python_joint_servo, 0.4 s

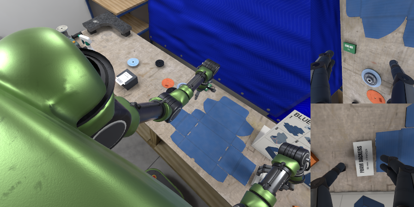R joints 5 14 84 -41 -99 -107, 520 -332 975, -18 -1 -98, -3 100 0, 84, tips 0 -51 145, 12 50 147, -12 50 147. L joints 0 36 57 0 -105 0, 729 222 1012, 48 0 -88, -88 0 -48, 126, tips 0 75 145, 12 -74 147, -12 -74 147. Torso joints 800. Base. Head 44 59. Camera 91 49 1790, 37 36 -86, 69 -72 0
right.servo_j([0.086, 0.245, 1.467, -0.722, -1.732, -1.868])
right.gripper.move(0.084)
right.move_thumb(0.000, -0.051, 0.145)
right.move_index(0.012, 0.050, 0.147)
right.move_middle(-0.012, 0.050, 0.147)
left.servo_j([0.002, 0.634, 1.002, 0.002, -1.831, -0.002])
left.gripper.move(0.126)
left.move_thumb(0.000, 0.075, 0.145)
left.move_index(0.012, -0.074, 0.147)
left.move_middle(-0.012, -0.074, 0.147)
torso.move(0.800)
base.move(0.000, 0.000, 0.000)
head.move(0.765, 1.021)

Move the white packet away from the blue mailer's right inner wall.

right.servo_j([0.086, 0.255, 1.450, -0.720, -1.728, -1.863])
right.move_index(0.012, 0.050, 0.146)
right.move_middle(-0.012, 0.050, 0.146)
left.servo_j([0.001, 0.647, 0.973, 0.001, -1.818, 0.000])
base.move(-0.001, 0.000, -0.001)
